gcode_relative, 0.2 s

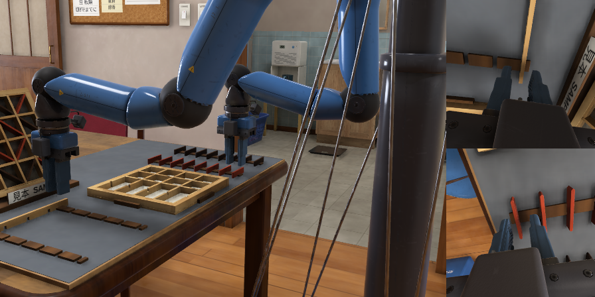R 350 -190 773, 0 0 -100, 100 0 0, 26. L 564 249 781, 0 0 -100, 100 -6 0, 26. Base. Camera -249 1004 1120, 46 -86 -23, -88 -47 1

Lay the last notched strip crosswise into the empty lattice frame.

T2 G91 G1 X2.4 Y4.4 Z-3.5 A-0.1 B-0.3 C3.0 S26.0
